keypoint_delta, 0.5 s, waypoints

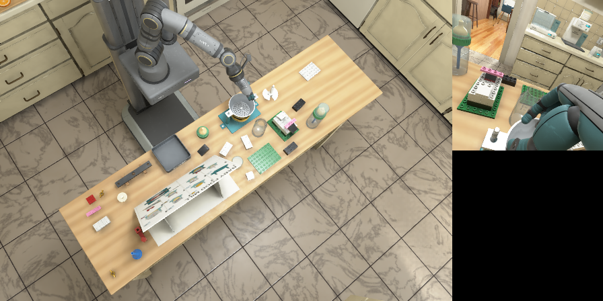R 200 1347 713, 36 93 10, 35 -4 -94, 14, tips 13 20 105, 13 58 105, 5 36 62. Base. Camera 1500, 6 95 32, 100 -7 0

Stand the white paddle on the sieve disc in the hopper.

R597502544468500530496501536t500501499i500500500m500500500
